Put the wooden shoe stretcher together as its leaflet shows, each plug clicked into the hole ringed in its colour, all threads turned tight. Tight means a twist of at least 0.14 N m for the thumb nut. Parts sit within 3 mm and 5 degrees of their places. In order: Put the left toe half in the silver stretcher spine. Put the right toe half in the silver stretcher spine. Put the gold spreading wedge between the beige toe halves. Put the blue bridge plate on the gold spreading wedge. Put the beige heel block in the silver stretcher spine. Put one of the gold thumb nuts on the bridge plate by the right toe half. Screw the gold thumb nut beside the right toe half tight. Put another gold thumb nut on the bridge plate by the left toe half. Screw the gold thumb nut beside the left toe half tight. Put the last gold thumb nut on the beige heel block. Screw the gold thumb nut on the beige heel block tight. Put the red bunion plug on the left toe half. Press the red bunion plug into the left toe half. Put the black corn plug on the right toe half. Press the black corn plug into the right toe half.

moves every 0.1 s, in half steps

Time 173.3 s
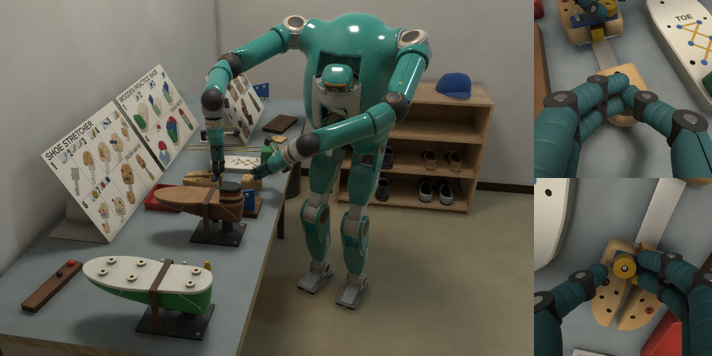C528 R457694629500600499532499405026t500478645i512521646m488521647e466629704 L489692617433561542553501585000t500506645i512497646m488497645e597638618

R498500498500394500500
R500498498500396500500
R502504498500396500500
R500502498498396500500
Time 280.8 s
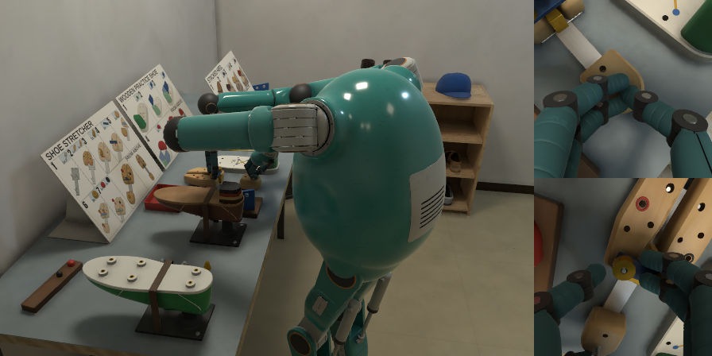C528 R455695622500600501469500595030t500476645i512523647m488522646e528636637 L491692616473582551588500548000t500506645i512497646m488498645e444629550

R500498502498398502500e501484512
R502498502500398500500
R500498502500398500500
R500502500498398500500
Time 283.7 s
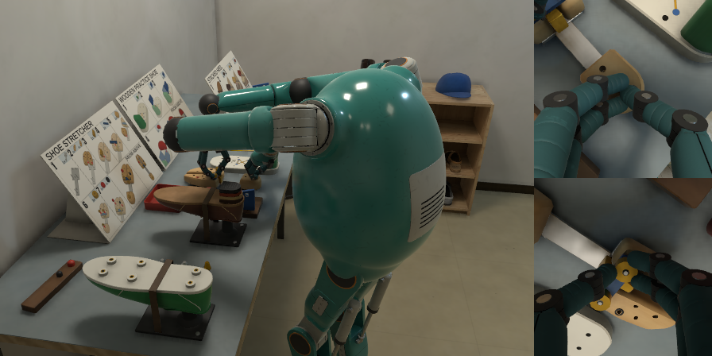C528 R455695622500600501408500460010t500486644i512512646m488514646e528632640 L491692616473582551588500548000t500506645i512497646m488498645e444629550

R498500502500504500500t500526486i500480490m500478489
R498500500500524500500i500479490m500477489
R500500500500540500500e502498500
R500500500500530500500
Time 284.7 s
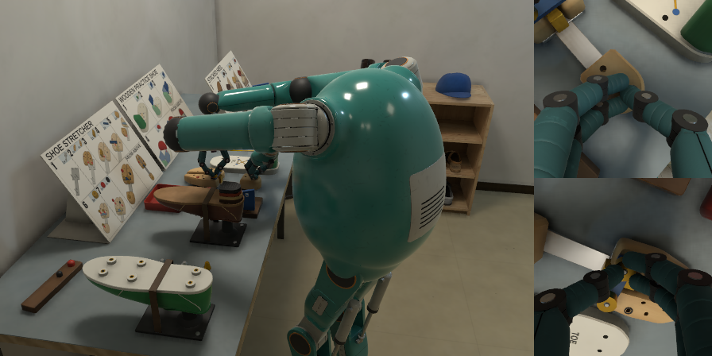C528 R455694622500600500402500480001t500492641i512508645m488513645e528631639 L491692616473582551588500548000t500506645i512497646m488498645e444629550

Rt500484504i500515502m500510501
Rt500482505i500516503m500511502
Rt500480505i500510501
Rt500480505i500503500m500503500
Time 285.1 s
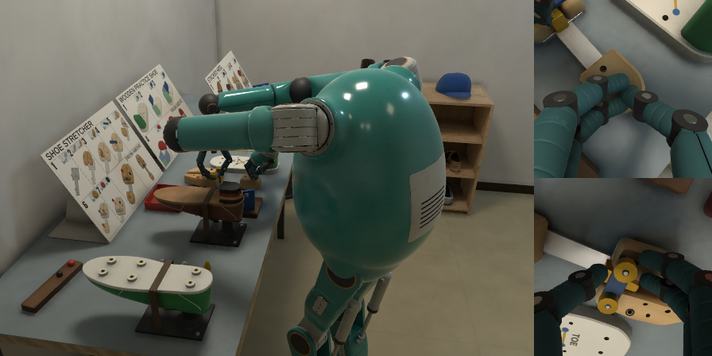C528 R455696622501600501402501480031t500475646i512523647m488523647e528632639 L491692616473582551588500548000t500506645i512497646m488498645e444629550

Rt500495501
Rt500503500m500499500
Rt500506499
hold
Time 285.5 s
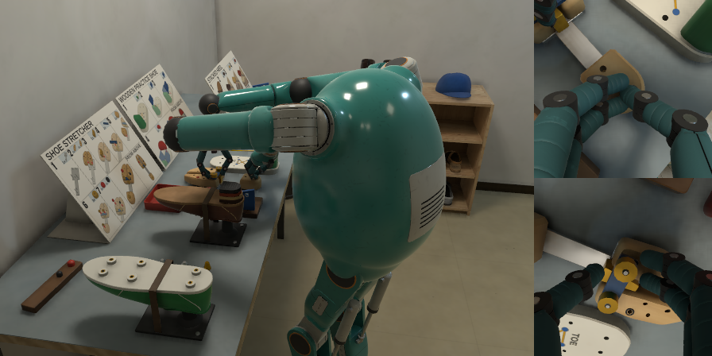C528 R455695622500600501402500480031t500475646i512523647m488523647e528632639 L491692616473582551588500548000t500506645i512497646m488498645e444629550

hold
R500500500500480500500
R498500502498444500500
R498500502498420500500
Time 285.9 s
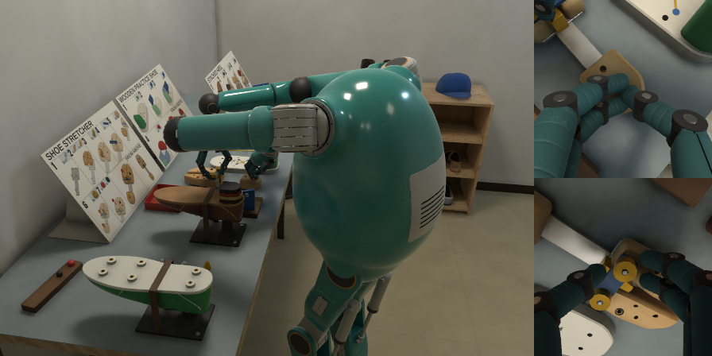C528 R455695623500600500411500455029t500476645i512523647m488523647e528631640 L491692616473582551588500548000t500506645i512497646m488498645e444629550

R498502502498412500500
R498502500498430500500
R498502500500464500500
hold
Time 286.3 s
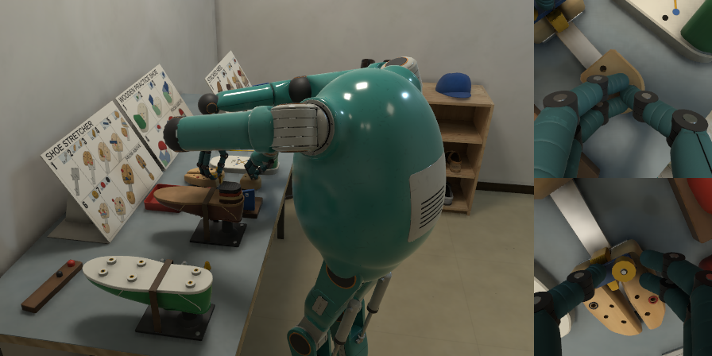C528 R455695623501600500436500423029t500476645i512523647m488522647e527630639 L491692616473582551588500548000t500506645i512497646m488498645e444629550

hold
Rt500504500i500496500m500496500
Ri500495500m500495500
Rt500504500i500495500m500495500
Rt500504500i500495500m500495500
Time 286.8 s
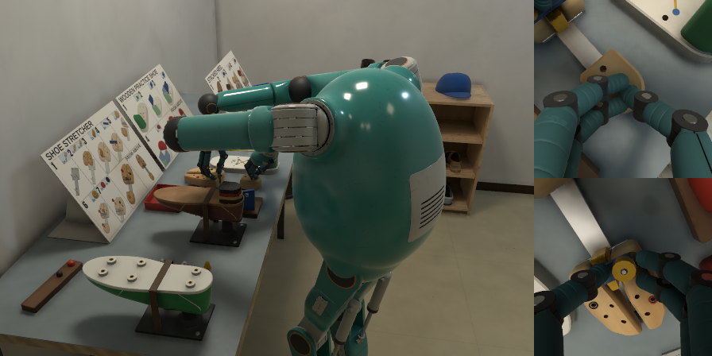C528 R455695623501600500436501423022t500480645i512519647m488518647e527630639 L491692616473582551588500548000t500506645i512497646m488498645e444629550

Rt500504500i500495500m500495500
Rt500504500i500495500m500495500
Rt500499500i500495500m500495500
Rt500501500i500499500m500499500
Rt500512495i500492496m500492496
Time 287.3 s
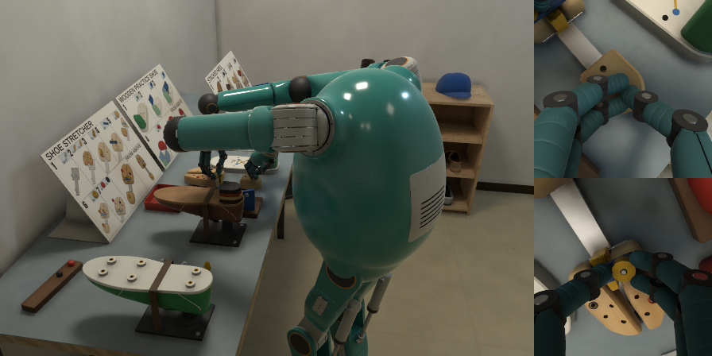C528 R455695623501600500436500423015t500482646i512514647m488514647e527630639 L491692616473582551588500548000t500506645i512497646m488498645e444629550

Rt500524489i500484493m500484492
Rt500530484i500478490m500478489
hold
Rm500478489
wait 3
R500500500500508500500
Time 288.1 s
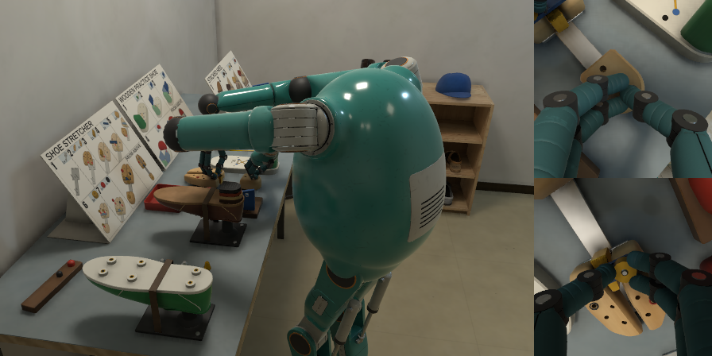C528 R455696623501600500436501423010t500485645i512512646m488513646e528630639 L491692616473582551588500548000t500506645i512497646m488498645e444629550

R500500500500546500500
R500500500500578500500e502502504
R500500500500560500500
R500500502500524500500
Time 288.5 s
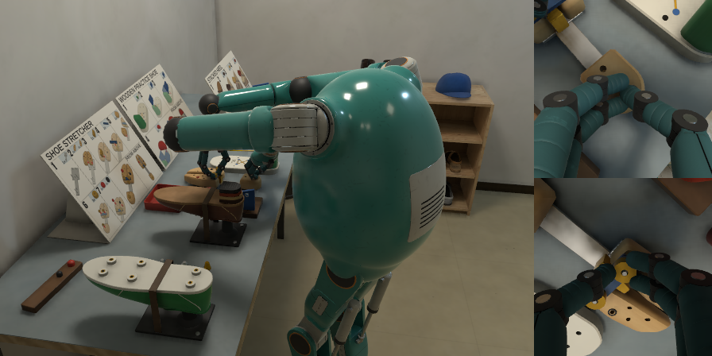C528 R455696623500600500412500453010t500485645i512511646m488513646e528631640 L491692616473582551588500548000t500506645i512497646m488498645e444629550

hold
hold
hold
R500500500500524500500
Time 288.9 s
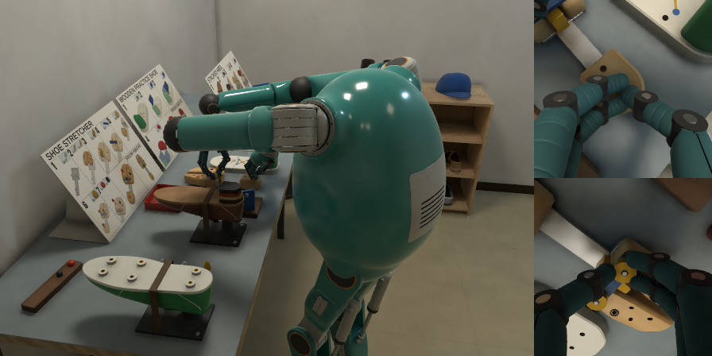C528 R455696623500600500410500456010t500485645i512511646m488513646e528631640 L491692616473582551588500548000t500506645i512497646m488498645e444629550

R500500500500544500500
R500500500500534500500
hold
Ri500483492m500476489 Lt500498499
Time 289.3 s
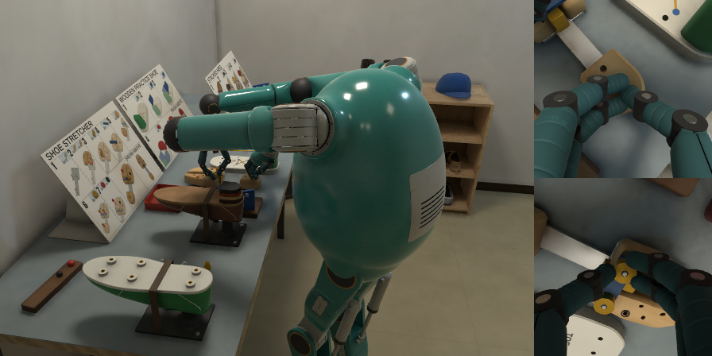C528 R455696623499600500403499474010t500485645i512510645m488514646e528632640 L491692616473582551588500548000t500506645i512497646m488498645e444629550

hold
R500500500500504498500
R500500500500520498500
R500500500500532500500
R500500500500524500500
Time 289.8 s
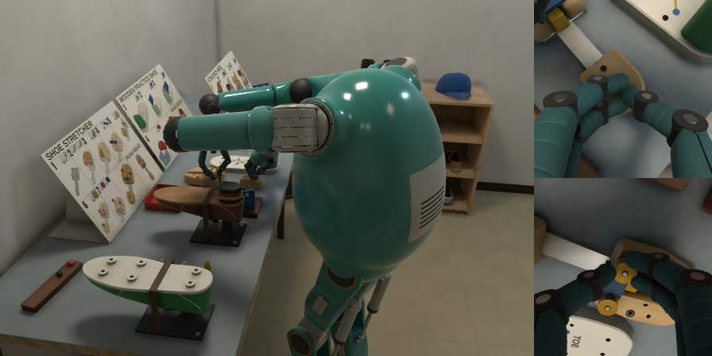C528 R455696623500600500402500483010t500485645i512510646m488514646e528632640 L491692616473582551588500548000t500506645i512497646m488498645e444629550

hold
R500500502500504500500m500474488
hold
R500500502
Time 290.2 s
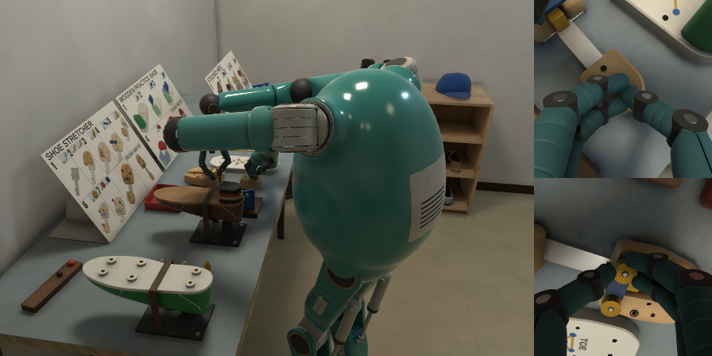C528 R455696622499600500401499490010t500485645i512510645m488515647e529632640 L491692616473582551588500548000t500506645i512497646m488498645e444629550

R500500502500504500500
R500500502500518500500
R500500502500532498500
R500500502500524498500i500486493m500473486
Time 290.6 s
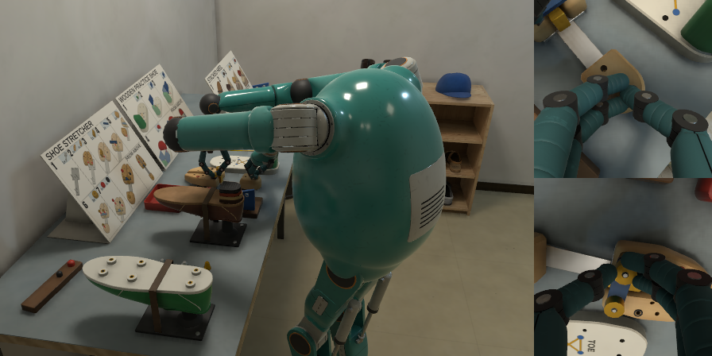C528 R455695622499600499400499498008t500486644i512507644m488516647e529633640 L491692616473582551588500548000t500506645i512497646m488498645e444629550

R500502504500510500500t500525486i500492496m500470484
Rt500520489i500490495m500473487
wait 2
Rt500512494i500497498m500480491
Rt500497500i500510502m500495496
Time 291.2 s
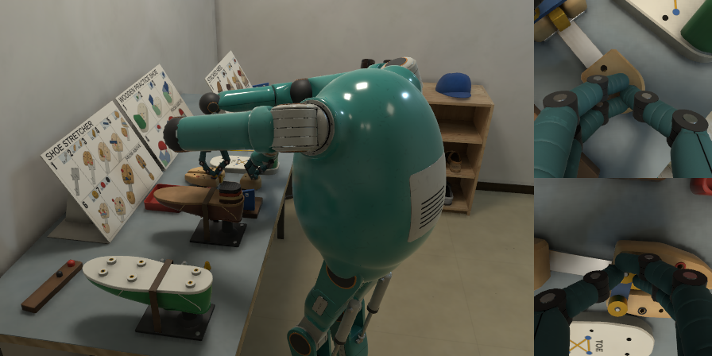C528 R455695622500600499400500506000t500492642i512502642m488516648e528633640 L491692616473582551588500548000t500506645i512497646m488498645e444629550

Rt500485504i500520505m500505499
Rt500483505i500522505m500506499
Rt500481505i500523505m500506499
Rt500488503i500511502m500504500
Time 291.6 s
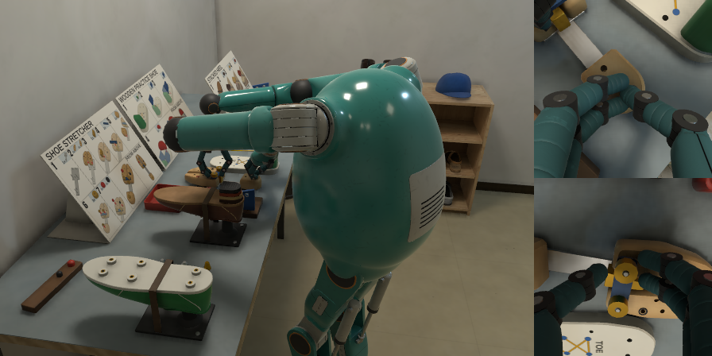C528 R455696623500600499400500506030t500475646i512524647m488522646e529633640 L491692616473582551588500548000t500506645i512497646m488498645e444629550

Rt500498500i500502500m500501500
hold
Rt500503499i500497499
hold
Ri500499500
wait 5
R500502500
hold
hold
hold
R498500502t500505500i500495500m500495500
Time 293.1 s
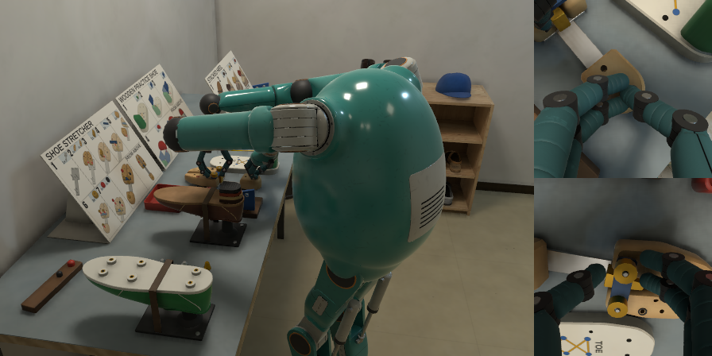C528 R455696623499600499400499506030t500476645i512523647m488523646e529633640 L491692616473582551588500548000t500506645i512497646m488498645e444629550

R498500504
Rt500505500i500495500m500495500
Rt500505500i500495500m500495500
Rt500505500i500495500m500495500
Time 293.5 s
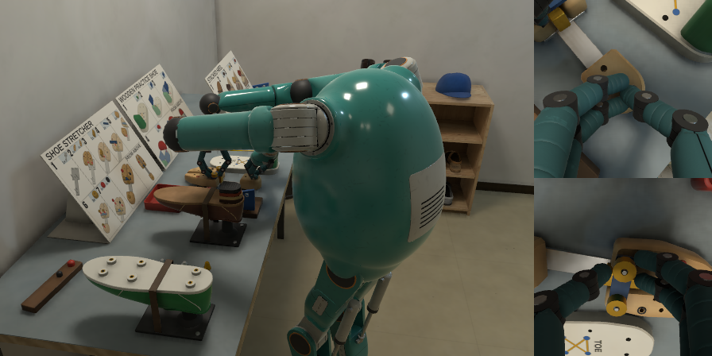C528 R455696623499600499400499506018t500482645i512517647m488517646e529633640 L491692616473582551588500548000t500506645i512497646m488498645e444629550

Rt500505500i500495500m500495500
Rt500499500i500495500m500495500
R500500500500506500500t500505498i500496499m500496499
R500500500500534500500t500517493i500488495m500488495
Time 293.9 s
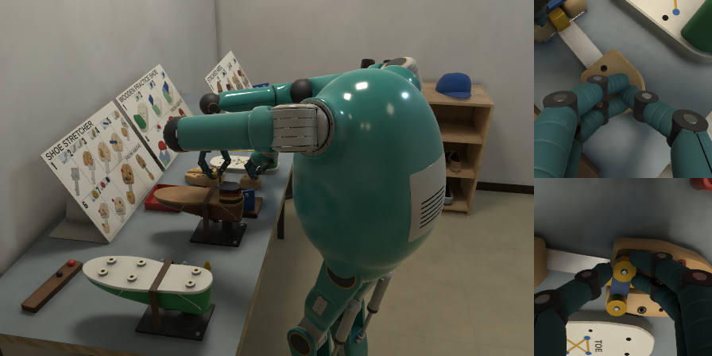C528 R455695623499600499400499508014t500482646i512514647m488514647e529633640 L491692616473582551588500548000t500506645i512497646m488498645e444629550

R500500500500560498500t500528485i500481490m500480490 Lt500498499
R500500500500546498500t500530483i500478489m500477489
R500500502500518500500t500526486i500481491m500478489
Rt500528485i500480491m500475488
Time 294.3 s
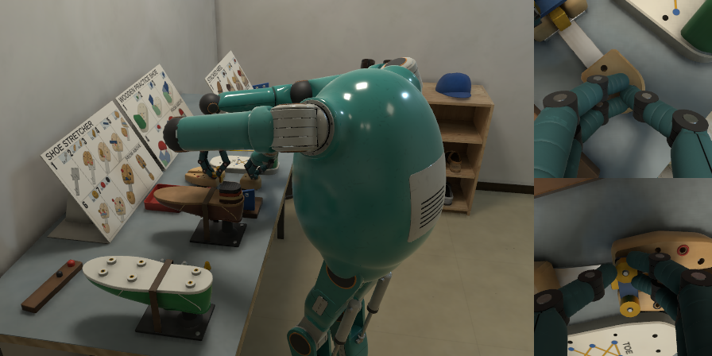C528 R455695623500600499407500536010t500486644i512511646m488515647e529634639 L491692616473582551588500548000t500506645i512497646m488498645e444629550

hold
R500500502500502500500t500521489i500485493m500480491
Rt500508497i500495498m500493498
Rt500499500i500501500m500501500
Rt500498500i500502500m500502500
Rt500497500i500503500m500503500
Rt500497500i500504500m500504500
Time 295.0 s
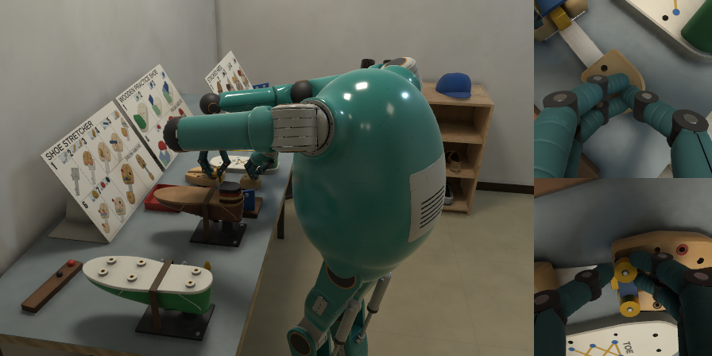C528 R455695623499600499407500536016t500483645i512514646m488518647e529634640 L491692616473582551588500548000t500506645i512497646m488498645e444629550

Rt500494500i500507500m500505500
Rt500496500i500507499m500503499
Ri500505500
Ri500502500
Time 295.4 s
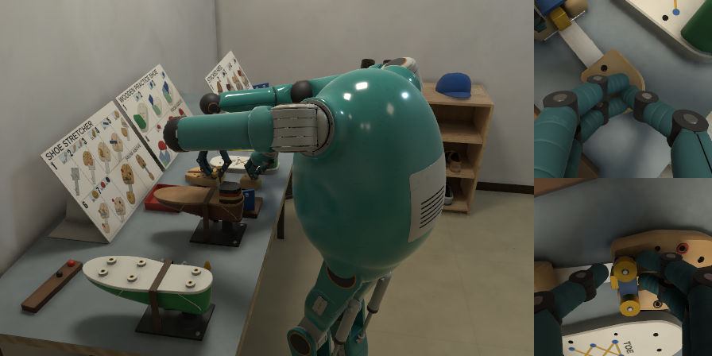C528 R455695623499600499407500537026t500478645i512521646m488521647e529634640 L491692616473582551588500548000t500506645i512497646m488498645e444629550

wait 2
R500498498
R500486498
R500474500e499480506
R500470502e499478508
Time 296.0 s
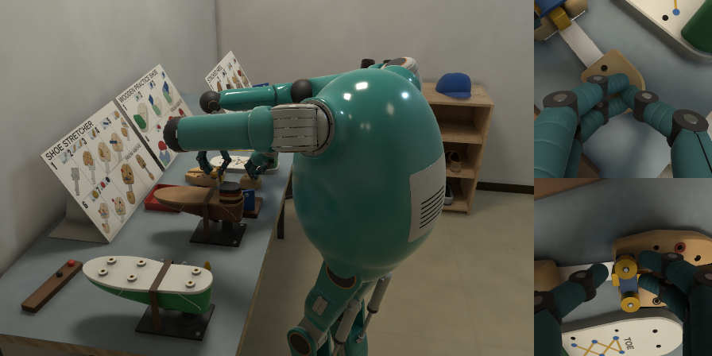C528 R455693623499600499407500537026t500478645i512522646m488521646e529632640 L491692616473582551588500548000t500506645i512497646m488498645e444629550

R500472500
R500486500
hold
hold
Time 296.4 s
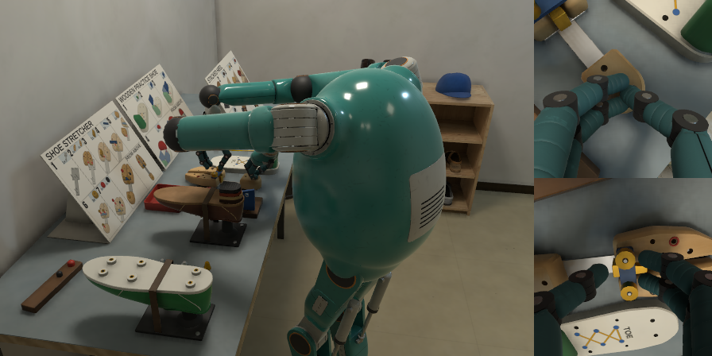C528 R455689623499600499407500537026t500478645i512522646m488521646e529630641 L491692616473582551588500548000t500506645i512497646m488498645e444629550

hold
R500502500500486500500t500498500i500501500m500501500
R500504500500472500500
R498506500500464500500
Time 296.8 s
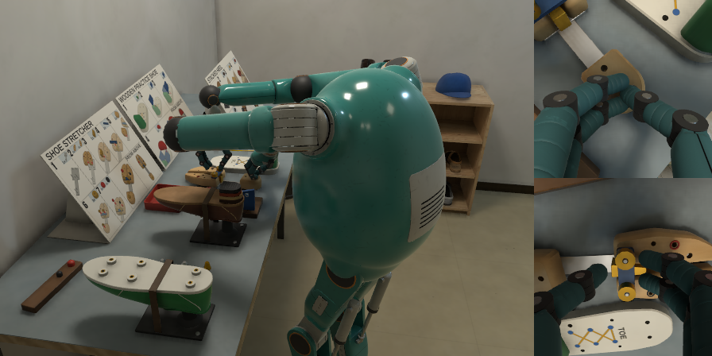C528 R455689623500600499404500527028t500477645i512522646m488522646e529630641 L491692616473582551588500548000t500506645i512497646m488498645e444629550

R498506500500462500500
R500506500500460500500
R500506500500460500500
R498506502500460500500
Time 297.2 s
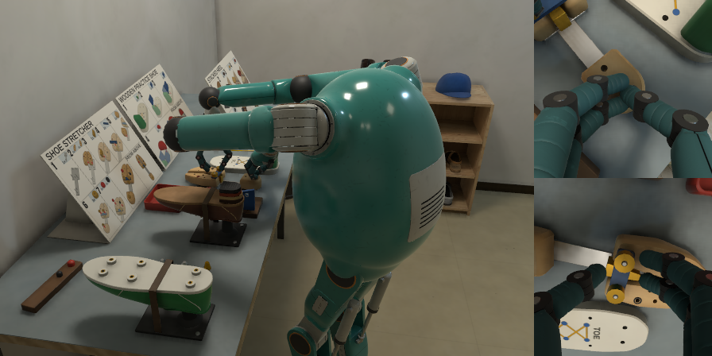C528 R455691623500600499400500498029t500476645i512522646m488522646e528630641 L491692616473582551588500548000t500506645i512497646m488498645e444629550

R498506502500460500500
R500506502500460502500
R500506500500460502500
R500508500502460500500
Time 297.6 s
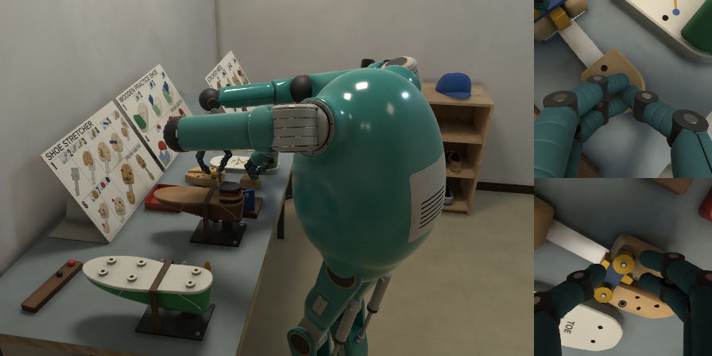C528 R455692624500600500404500472029t500476645i512522646m488522646e528630641 L491692616473582551588500548000t500506645i512497646m488498645e444629550

R498510500502464500500
R498516500500478500500
R500520502
hold
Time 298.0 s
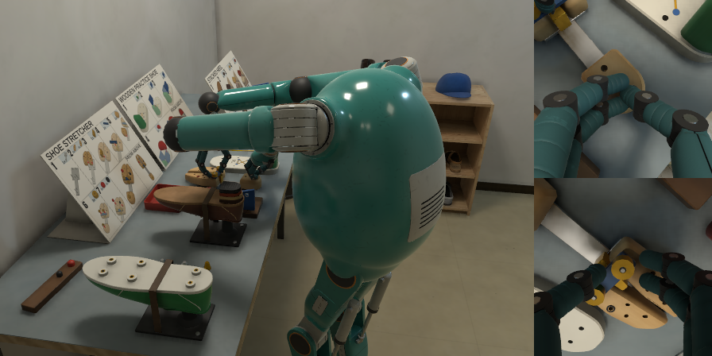C528 R455695624500600500412500452029t500476645i512522646m488522646e528631640 L491692616473582551588500548000t500506645i512497646m488498645e444629550

R500504500500500500500
hold
hold
R500502502t500503500i500497500m500496500
R502502504t500504500i500496500
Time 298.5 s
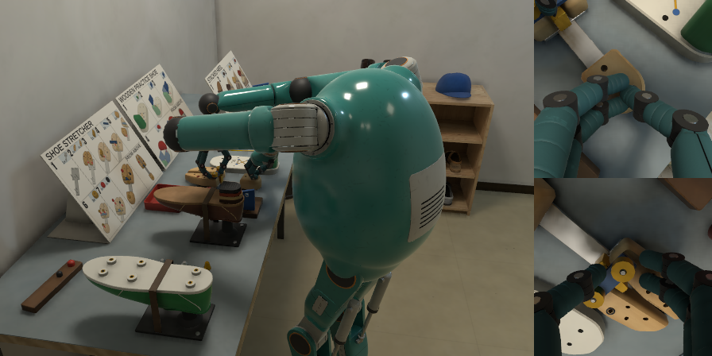C528 R455695624500600500412500452028t500477645i512522646m488522646e528631639 L491692616473582551588500548000t500506645i512497646m488498645e444629550

Ri500496500m500496500
Rt500504500i500496500m500496500
Rt500504500i500496500m500496500
Ri500496500m500496500
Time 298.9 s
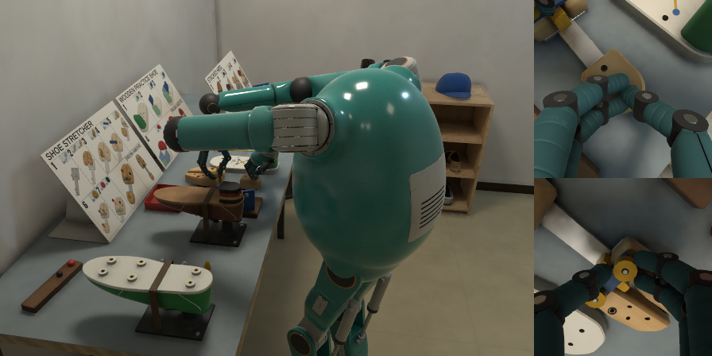C528 R455696624500600500412500452019t500481645i512518646m488517646e528631640 L491692616473582551588500548000t500506645i512497646m488498645e444629550

Rt500504500i500496500m500496500
R500500500500504500500t500499500i500499500m500495500
R500500500500528500500t500504499i500497499m500497499
R500500500500550500500t500516493i500488495m500489495e500500502
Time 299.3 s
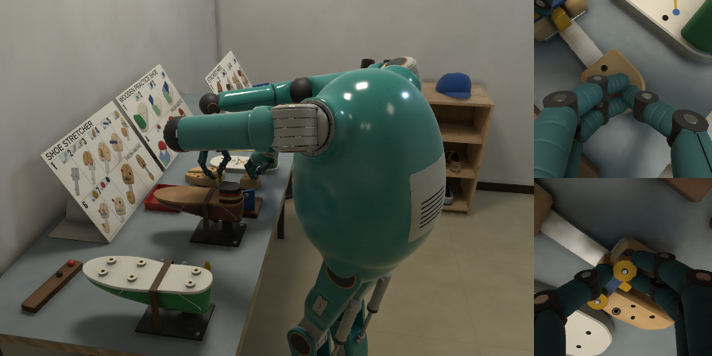C528 R455696624500600500406500465014t500483645i512515646m488514647e528632640 L491692616473582551588500548000t500506645i512497646m488498645e444629550

R500500500500540500500t500526487i500480491m500481491
R500500500t500528484i500479490m500478489
Rt500527485i500479491m500478490
Rm500478489
R498500500500504500500
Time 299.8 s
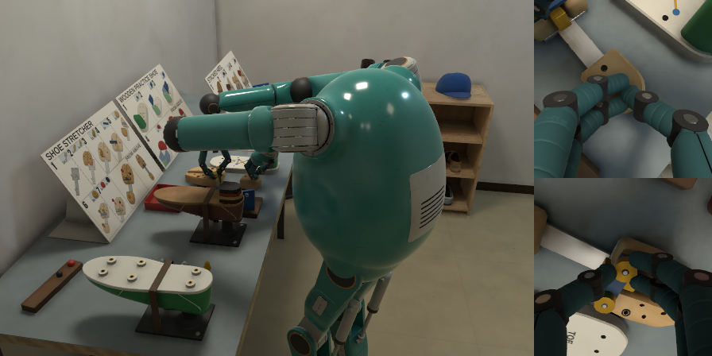C528 R455696624500600500403500476010t500486644i512513646m488513646e529632640 L491692616473582551588500548000t500506645i512497646m488498645e444629550

R500500500500516500500
R500498500500528500500
R500498500500522498500
Ri500478490m500480491
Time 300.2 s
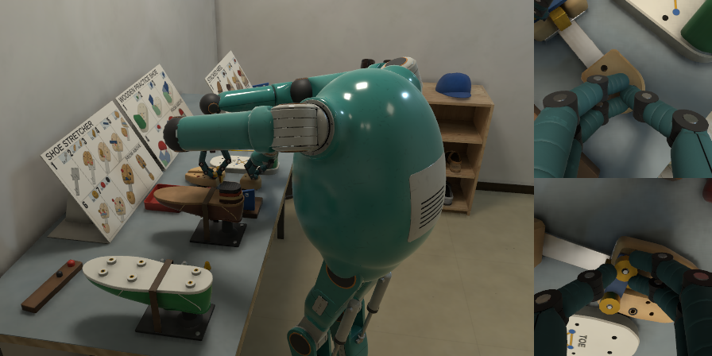C528 R455696624500600500401500490010t500486644i512513646m488512645e529632640 L491692616473582551588500548000t500506645i512497646m488498645e444629550

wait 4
R500500498
hold
hold
R500500498500516500500
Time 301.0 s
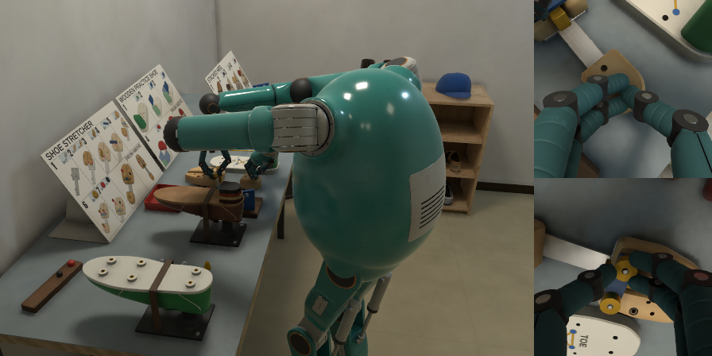C528 R455696624500600500400500491009t500486644i512513646m488512645e528632640 L491692616473582551588500548000t500506645i512497646m488498645e444629550

R500500498500530500500
R500498498500522500500
hold
R500500498500504500500
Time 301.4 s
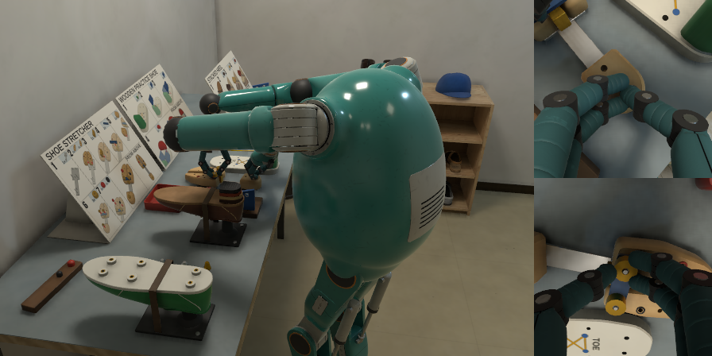C528 R455696624500600500400500503010t500486644i512513646m488512646e529633640 L491692616473582551588500548000t500506645i512497646m488498645e444629550

hold
hold
R500500498500516500500
R500500498500530500500
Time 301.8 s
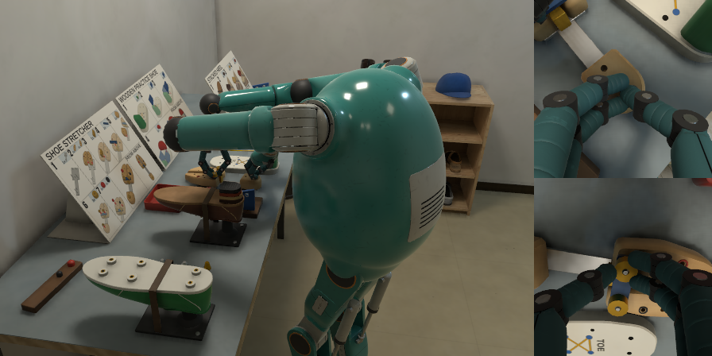C528 R455696623500600500400500508010t500486644i512512646m488513646e529633640 L491692616473582551588500548000t500506645i512497646m488498645e444629550

R498500500500522500500
Ri500481491m500477489
R500500502500502500500
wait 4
R498502504
hold
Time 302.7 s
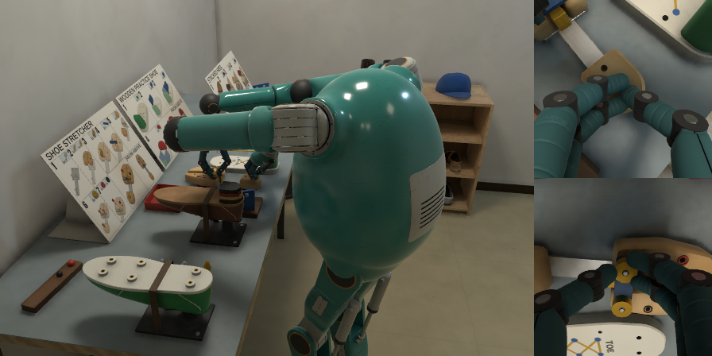C528 R455696623500600500402500518009t500486644i512511646m488514646e529633640 L491692616473582551588500548000t500506645i512497646m488498645e444629550

hold
R500502504500516500500
R500502504500530500500
R500502504500524500500i500482491m500476488
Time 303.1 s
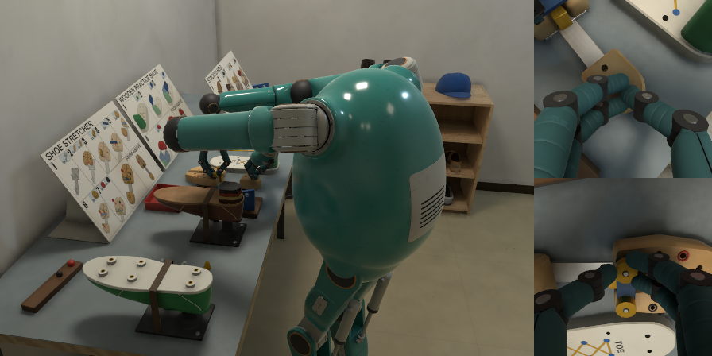C528 R455696623500600500404500528009t500486644i512510646m488514646e529634640 L491692616473582551588500548000t500506645i512497646m488498645e444629550

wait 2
Rt500519491i500487494m500480491
Rt500507497i500495498m500493497
Rt500499500i500501500m500501500
Rt500498500i500502500m500502500
Rt500497500i500503500m500503500
